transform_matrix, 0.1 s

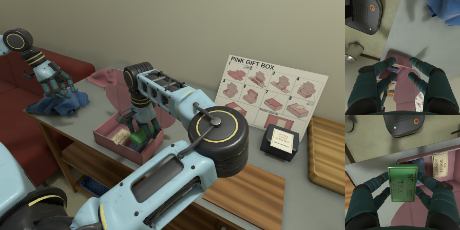R 442 -96 140, 0 -1 -100, 21 98 -1, 49, tips 19 -32 130, 19 33 131, -19 33 131, -19 -32 131. L 430 256 186, 19 -38 -91, 90 44 0, 26, tips 19 21 131, 19 -21 131, -19 -21 131, -19 21 131. Base. Camera 63 -389 614, 70 34 -63, 48 -88 5
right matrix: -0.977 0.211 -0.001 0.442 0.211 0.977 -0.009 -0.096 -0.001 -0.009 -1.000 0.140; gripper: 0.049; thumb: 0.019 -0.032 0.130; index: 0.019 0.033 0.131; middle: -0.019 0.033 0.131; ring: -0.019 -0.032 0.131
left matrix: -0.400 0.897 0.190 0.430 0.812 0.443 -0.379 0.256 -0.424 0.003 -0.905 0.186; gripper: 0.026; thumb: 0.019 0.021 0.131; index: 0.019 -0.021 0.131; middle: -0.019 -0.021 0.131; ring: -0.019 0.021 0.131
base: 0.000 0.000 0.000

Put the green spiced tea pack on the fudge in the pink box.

right matrix: -0.996 0.088 0.001 0.450 0.088 0.996 -0.002 -0.032 -0.001 -0.002 -1.000 0.136; gripper: 0.034; thumb: 0.019 -0.019 0.128; index: 0.019 0.012 0.126; middle: -0.019 0.013 0.126; ring: -0.019 -0.012 0.126
left matrix: -0.399 0.897 0.191 0.430 0.812 0.443 -0.380 0.257 -0.425 0.003 -0.905 0.185
